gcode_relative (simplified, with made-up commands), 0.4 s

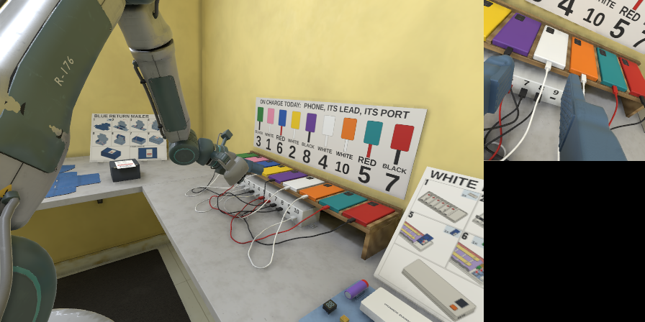R 428 508 195, 90 25 -36, 31 -94 12, 50. Base. Camera 225 -164 426, 21 94 -28, 98 -21 4

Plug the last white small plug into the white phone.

M2
